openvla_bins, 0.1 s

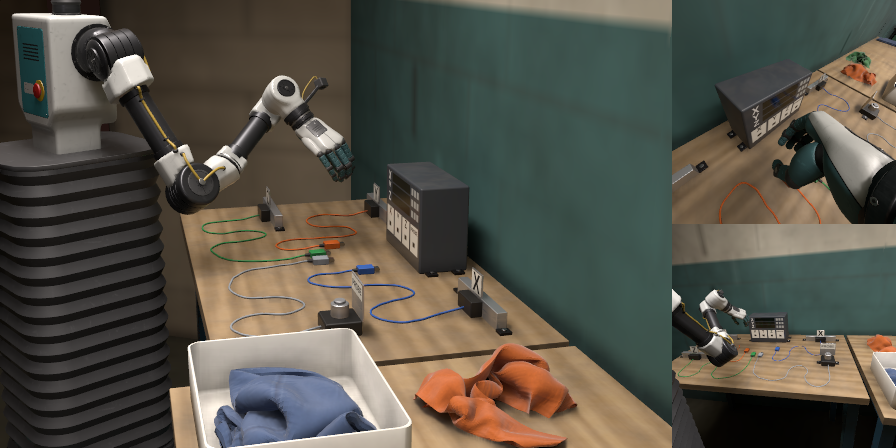R 13 -128 2101, 33 78 54, 62 25 -74, 25, tips 16 30 122, 21 68 124, 4 71 124, -12 73 122, -27 76 109. Base. Camera 641, -1 -96 -28

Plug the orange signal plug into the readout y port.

125 140 128 126 138 136 99 128 128 128 128 128 128 128 128 128 128 128 128 128 128 128 128 128 128
